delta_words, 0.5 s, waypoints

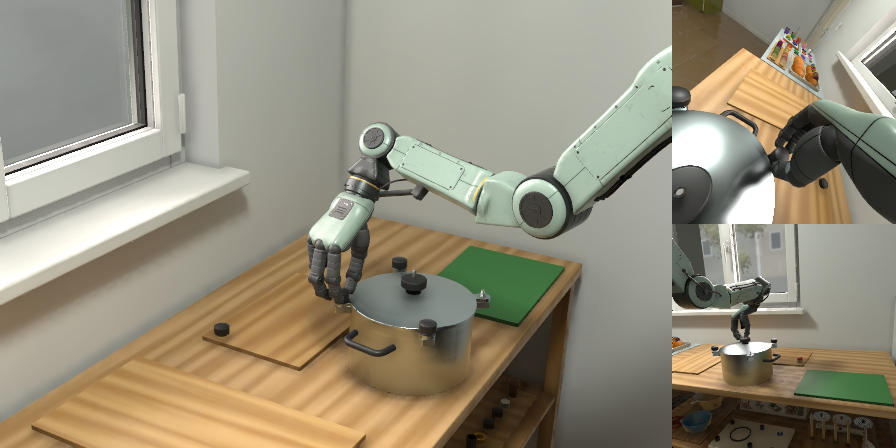R 27 723 1498, 1 100 0, -67 1 -74, 22, tips 19 36 148, 31 77 150, 8 78 149, -13 48 73. Base. Camera 1662, 1 37 93, 100 -2 0

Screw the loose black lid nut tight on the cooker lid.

R left 1 near 1 cw 43 tipleft 1 close 15t502509498i499494499m500497499r500502495 B500500500
